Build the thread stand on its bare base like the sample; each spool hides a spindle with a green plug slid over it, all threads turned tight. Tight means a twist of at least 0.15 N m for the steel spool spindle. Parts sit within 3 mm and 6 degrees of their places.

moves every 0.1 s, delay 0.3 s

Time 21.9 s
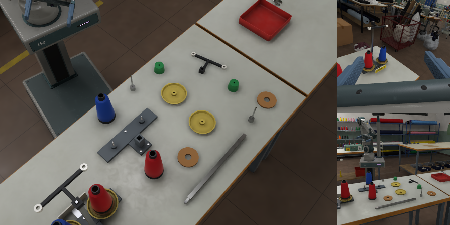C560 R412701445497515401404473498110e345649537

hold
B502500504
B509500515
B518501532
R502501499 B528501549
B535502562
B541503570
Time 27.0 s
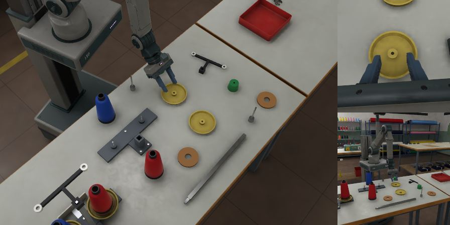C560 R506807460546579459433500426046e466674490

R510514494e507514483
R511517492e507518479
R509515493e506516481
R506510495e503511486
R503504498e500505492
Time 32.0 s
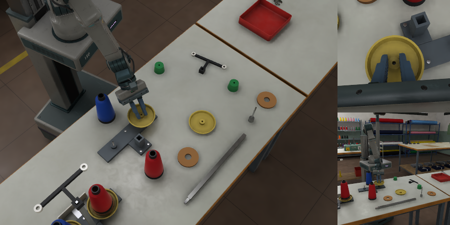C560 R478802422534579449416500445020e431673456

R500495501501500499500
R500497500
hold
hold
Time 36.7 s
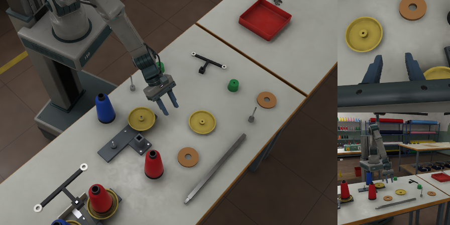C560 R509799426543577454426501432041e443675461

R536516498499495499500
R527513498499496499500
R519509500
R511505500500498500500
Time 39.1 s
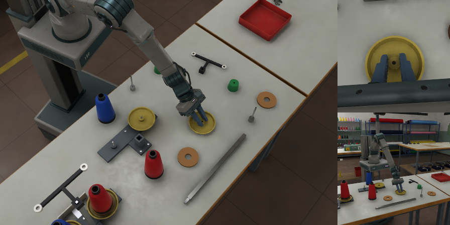C560 R538815422551575458436500423020e463696457

R500494500
R498487500
R491475497
R481467494500498500500
R468464489500497500500
R458467487500496500500e449472485
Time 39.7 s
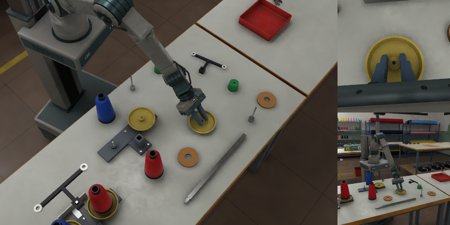C560 R538814422551575458436500423020e462695458

R451472485501496500500e438479477
R448477483501495500500e432485474
R447482482500495500500e430492476
R447486482500495500500e429497478
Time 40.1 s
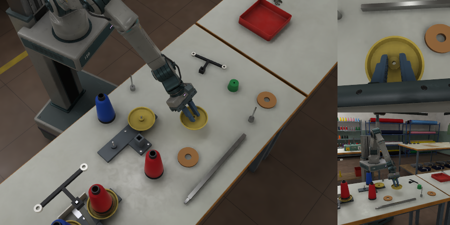C560 R527800419552575460439500421020e449683456

R445491482500495499500e428503482
R444494482500495499500e428506486
R444497482500495500500e430509491
R444498482500495500500e434509496
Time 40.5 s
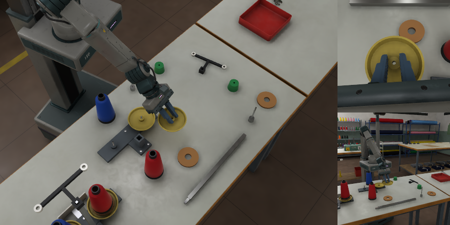C560 R508792413554576463443500418020e421678447

R444501482500495500500e439510501
R444503482500496500500e445510505
R446506482500496500500e452510507
R449510483500496500500e461510506
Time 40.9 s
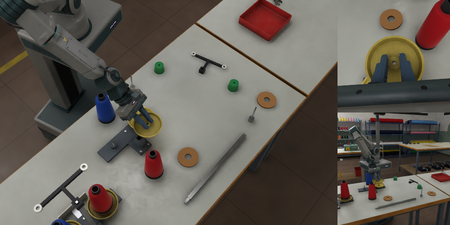C560 R483790405557576467450500413020e393681443

R459516487500496500500
R471520491
R485518495500499500500
R494514497
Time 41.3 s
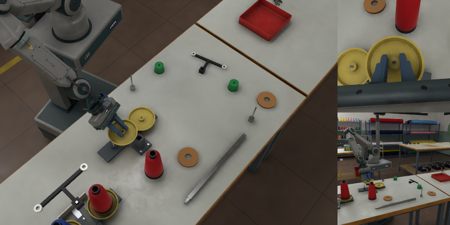C560 R461792398559576471455500411020e373685445

hold
R501503501
hold
hold
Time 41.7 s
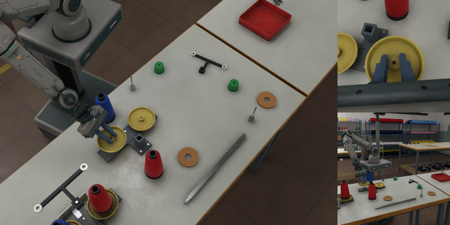C560 R453799396559575472457501410020e367691444

hold
R500501500
R500503500
R500505500
R500506500
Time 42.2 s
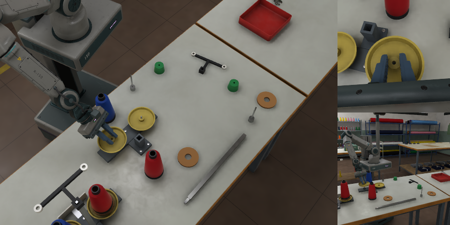C560 R453800396559576472457500410020e367692443

R500506500
R500506500
R500506500
R500506500
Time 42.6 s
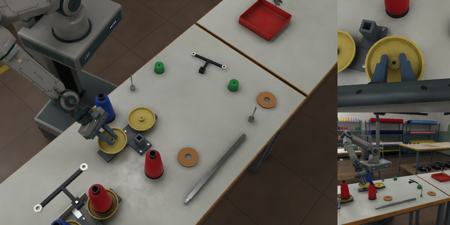C560 R453802396559576472457500410020e366694442

R500506500
R499506500
R499506500
R500506500
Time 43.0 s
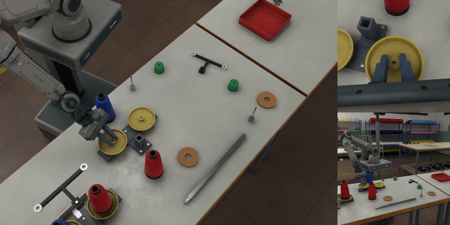C560 R453804396559576472457500410020e365697441

R500506500
R500506500
R500506500
R500506500
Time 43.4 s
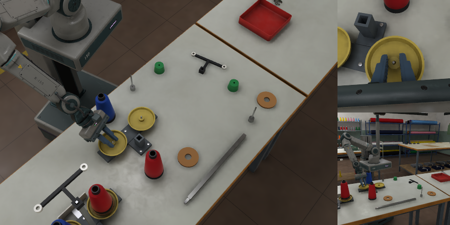C560 R453807396559576472457500410020e364699440

R500506500
R500500500
hold
hold
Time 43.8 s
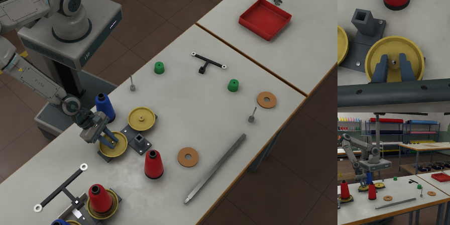C560 R453809396559576472457500410020e363702439

hold
hold
hold
R500500500500500500518
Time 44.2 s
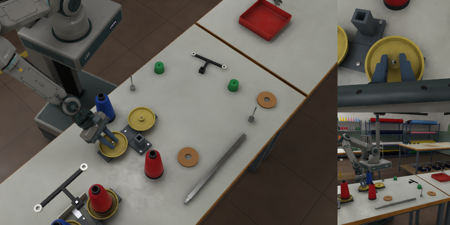C560 R453809396559576472457500410020e364702439

hold
hold
hold
hold
R498497502
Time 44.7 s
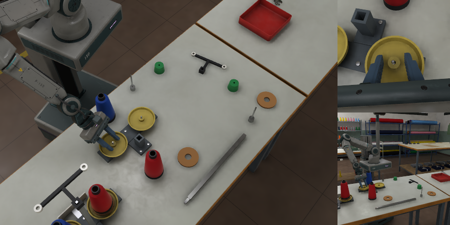C560 R453809396559576472457500410038e364702439

R494492503
R488481506
R483469508
R486457508
R492448504500499500504
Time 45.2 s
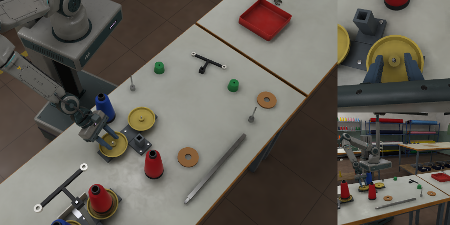C560 R452807396559576472457500410038e363701440

R510449505
R528457510500499499505
R544470515
R551480517500500499506
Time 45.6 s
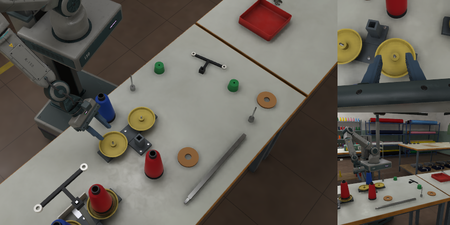C560 R447789399559575472457500409042e364684451

R555488518
R556492519500500500505
R556495519
R556496520500499499506
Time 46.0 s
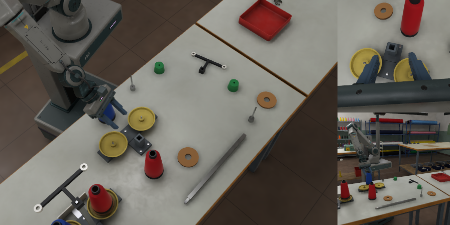C560 R465778405560575472458501409053e376672456

R555497519
R555498518499500499505e535507488
R556499519499500500500e539508489
R556501520500500500505
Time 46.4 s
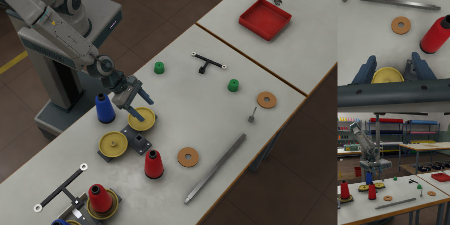C560 R487776412561575473459501409064e391671453

R556501519
R556503519500499499505
R556505519
R554507519499500499505
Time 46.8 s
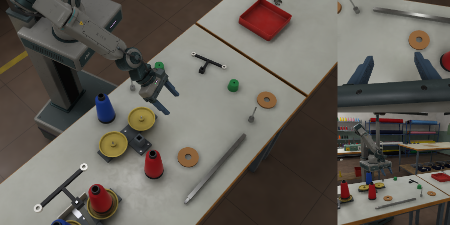C560 R510776420561574473458501409074e406674449

R555509519
R555511519500500500504e545523498
R554513518e545525500
R553514518500499499504
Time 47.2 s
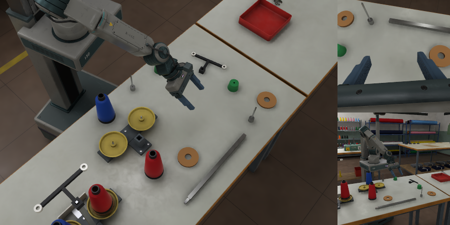C560 R532778427562574473459500409084e425679447

R553516518
R553519518499500499503
R552521518
R551523518499500499503e542538512
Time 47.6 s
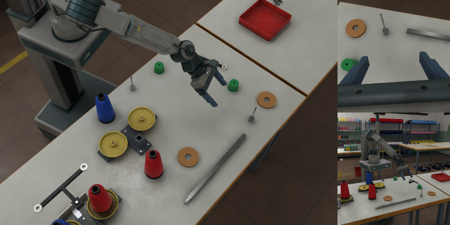C560 R554784435562573473460501408092e443689447

R550524517e540541513
R549527516
R548528515500499499500
R545530515500499499504
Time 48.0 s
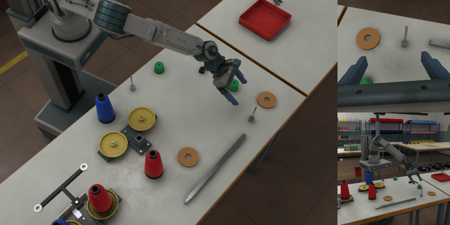C560 R575792442563573473460500408098e461702452

R539528512
R532523510499500499500
R523516506
R515510504
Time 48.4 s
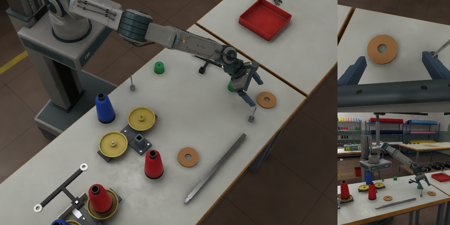C560 R594804449563573474461501408102e477720460

R508505501
hold
hold
hold
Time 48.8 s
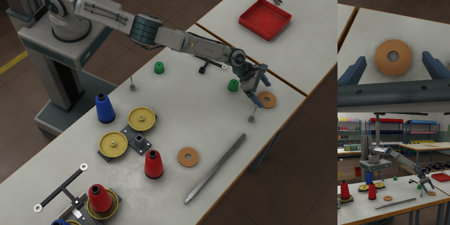C560 R602810451564572473461500408102e484732467

R502502499
R504505498
R507509498
R508510497
R507508497
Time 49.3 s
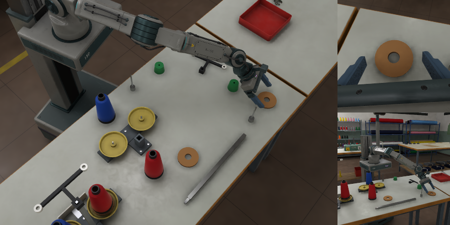C560 R603811451564572473461500408102e485734468

R505505497
hold
R501501499
hold
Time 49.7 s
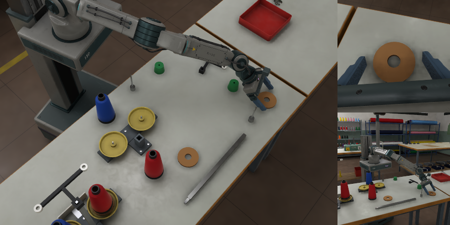C560 R606815450564572473461500408102e487740471

R500500500500500500460
R500500500500500500460
R500500500500500500460
R500500500500500499490
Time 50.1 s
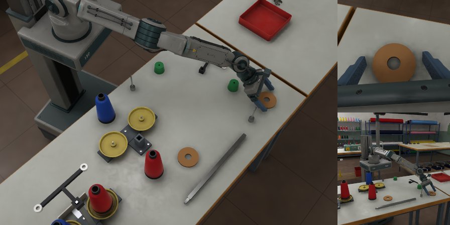C560 R607815450564572473461500408102e487742472

R500500500500500499490
R500500500500500500490
hold
hold
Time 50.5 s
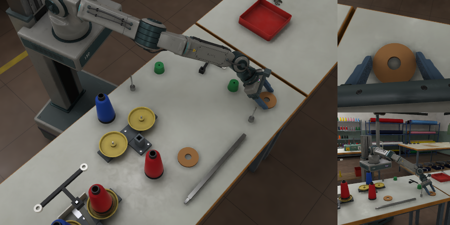C560 R607815450564572473461500408079e487742472

hold
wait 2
R499494500
R498488500500501500500
R489479497500502500500e492475487
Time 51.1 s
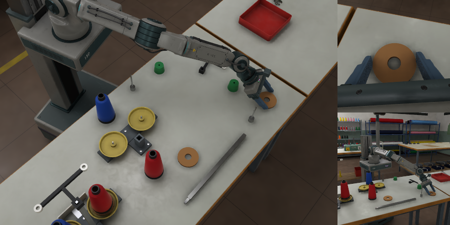C560 R607815450564572473461500408079e487742472

R477476495500504500500e485461480
R462477491500507500500e478451475
R450484489501509500500
R444490488501510501500
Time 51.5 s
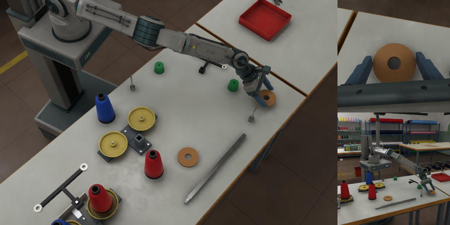C560 R605811450564572472460500409079e486737470

R442490487500510501500
R442490487500510501500e470464482
R443491487500510501500e469469482
R443492487501511501500e469473484
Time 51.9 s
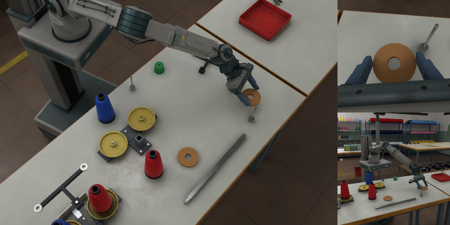C560 R585803445560572464448501414079e476717460

R443493488500510500500e470474487
R443495488500510500500e470477488
R443496487500510501500e470479489
R443498487501510501500
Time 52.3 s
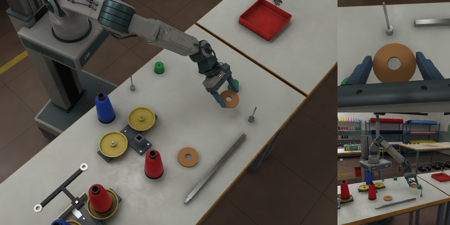C560 R562800440554572456437501423079e464704454

R442499487500509501500
R442499487500509500500
R443500488500509500500e470486491
R443501488500509500500e469489491
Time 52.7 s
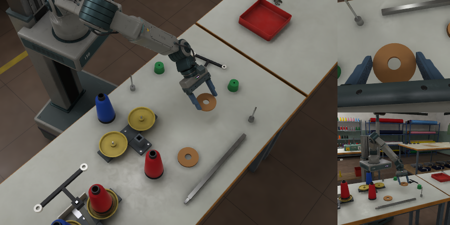C560 R538798435548572450427501432079e452695449

R443502488500509501500e470490492
R442503488500509501500
R443503488500508500500
R444504488500508500500
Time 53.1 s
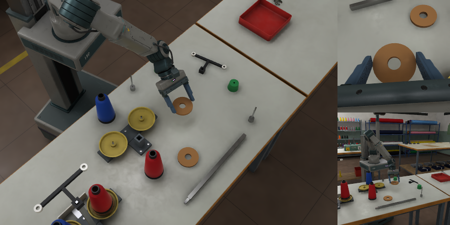C560 R515798430542572444419501441079e439689446

R447503488500508500500
R455503490500507501500
R463503492500505501500e478499496
R475502495500504500500
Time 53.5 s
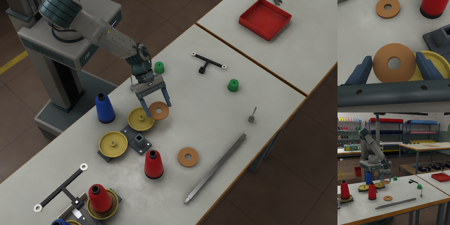C560 R492799426535572440413501451079e427685443

R485501497
R494501499500501500500
hold
R499500500
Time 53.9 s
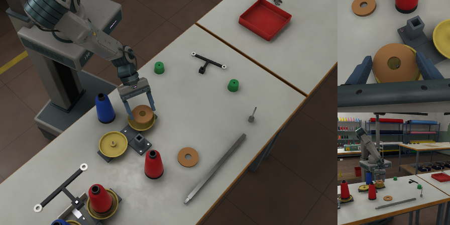C560 R479800423531572438410501457079e418684442

hold
hold
R501501500
R501504500
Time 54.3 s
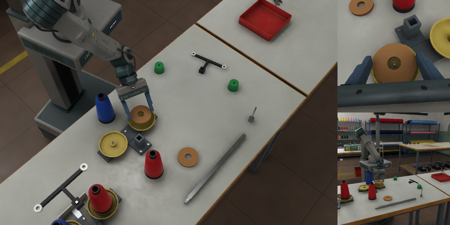C560 R478800422530572437410501457079e417684442

R500506499
R500506499
R500506500
R500506500
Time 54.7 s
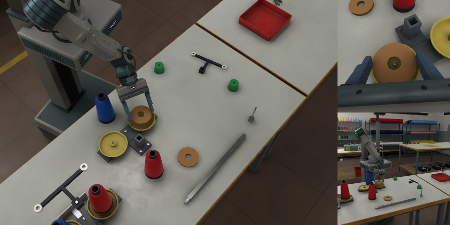C560 R478801423530572437410501457079e417684441

R500506499
R500506499
R500506500
R500506501
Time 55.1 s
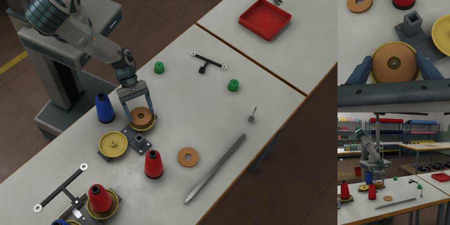C560 R478804422530572437410501457079e418687440

R500506500
hold
hold
hold
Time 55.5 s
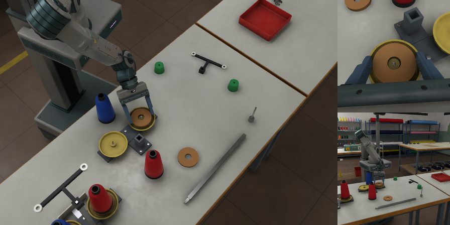C560 R478806422530572437410501457079e418689438

R500500501500500500511
hold
hold
hold
R500499500
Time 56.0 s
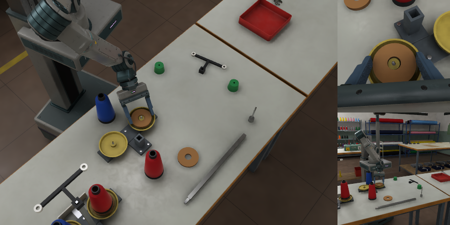C560 R478807422530572437410501457087e419690437

R499495502
R498489505
R499480507
R504474504500499500503
R518477490500497500500e497480515
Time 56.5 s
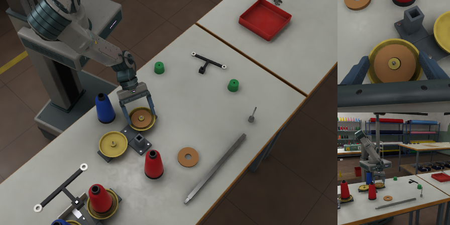C560 R478806422530572437410501457090e419690438

R531485475501496501500e503491508
R539493466501495501500
R541497465501495500504
R541504466501494500500
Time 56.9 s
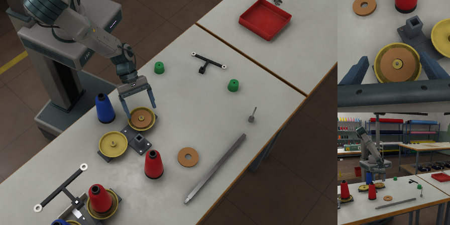C560 R480798423531572438410501456093e418681444

R540510466501495500500
R539516467500495501500e520526487
R537519468500495500504
R535522470500495500500
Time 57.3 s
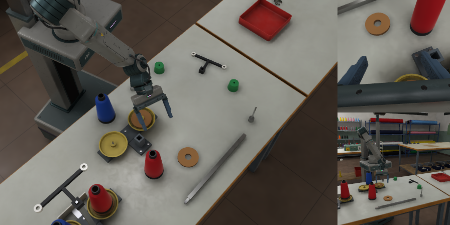C560 R496796409535573441414501450097e423683443

R532522473501495500500
R527520478501496501500
R520516482500497500500
R513511488500498500500
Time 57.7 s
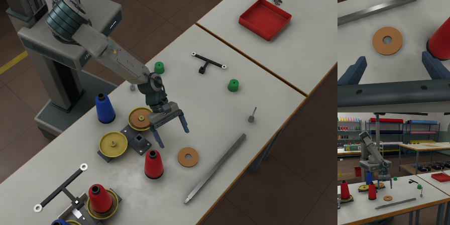C560 R509802397538574444417500444101e432694439

R507506493
R504502497
hold
hold
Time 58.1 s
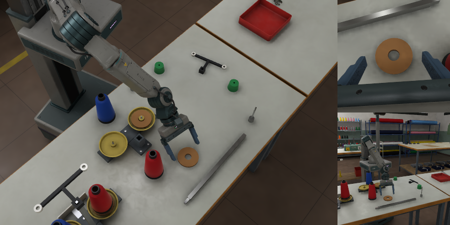C560 R520810388540575447420500440101e439702437

hold
R500502499
R501505498
R503509495
R504511494
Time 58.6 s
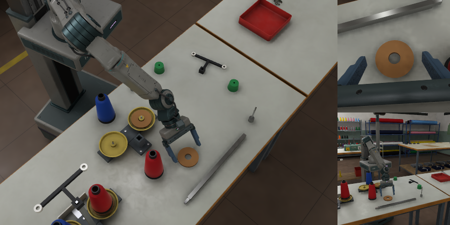C560 R521811388540575447420500440101e440703437

R504509494
R502506496
R501502498
R501501500499499500500
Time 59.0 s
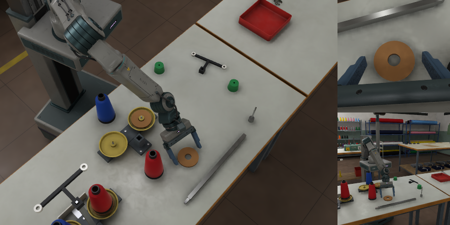C560 R522814386540575447420500440101e441706436

hold
R500500500500500500460
R499499500500500500460
R500500500500500500460
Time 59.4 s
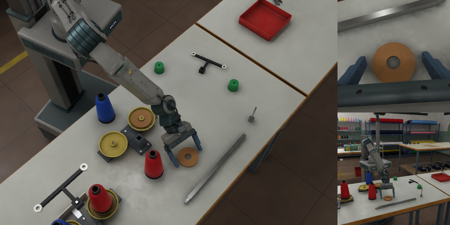C560 R523815385541574447420500439101e442708436

R500500500500500500460
R500500500500500500490
R500500500500500500490
R500500500500500500490
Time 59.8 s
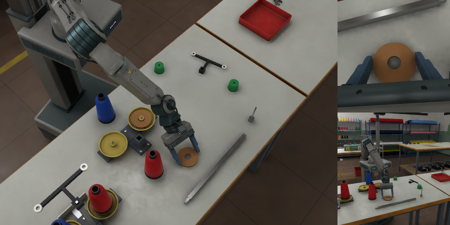C560 R523815385541574447421500439076e442708436

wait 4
R500494500
R499487501e496490502
R495475506500499500500
R489466512500497500500
R481460520500495500500
